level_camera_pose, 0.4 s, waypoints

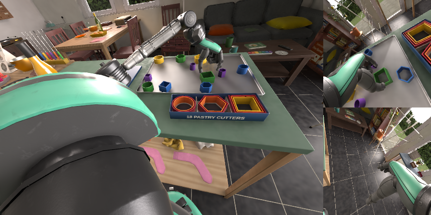R 468 -11 -87, 0 100 -1, 83 1 55, 96, tips 15 -12 123, 21 106 124, 4 106 125, -13 107 122, -28 104 102. L 181 284 503, 0 100 -2, -100 0 -2, 40, tips 15 -9 125, 15 -84 125, 6 -44 74, -10 -40 66, -21 -39 60. Base. Head 57 40. Camera 355, -10 70 70, 99 14 0
R617497228500600499583501555096t500500500i500500500m500500500r500500500l500500500 L545571376500600498400500498040t500500500i500500500m500500500r500500500l500500500 B500500500 E500500

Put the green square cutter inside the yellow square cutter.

L544574378500600498400500498040r500500499l499500499 E499500
